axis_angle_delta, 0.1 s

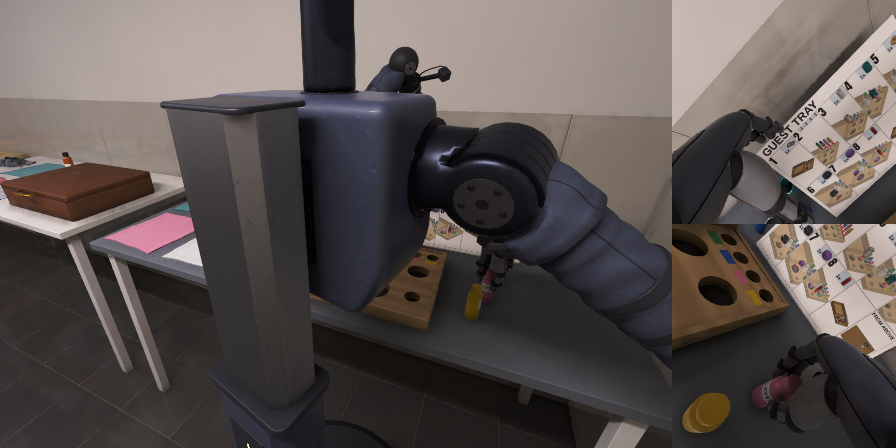R 422 -195 58, 0 0 -100, 76 65 0, 22, tips 15 27 124, 24 65 125, 6 64 125, -10 40 62, -21 39 56. L 602 100 353, 0 0 -100, -100 0 0, 96, tips 15 12 123, 21 -106 124, 4 -106 125, -13 -107 122, -28 -104 102. Base. Camera -320 -293 534, 71 55 -43, 61 -80 -2

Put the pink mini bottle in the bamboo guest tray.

right position: 0.0 0.0 0.1; gripper: 0.8; thumb: 0.2 1.7 -0.5; index: -0.1 -1.0 -0.3; middle: 0.0 -0.9 -0.3; ring: 0.0 0.0 -0.3; little: 0.1 0.1 -0.2
base: 0.0 0.0 0.0
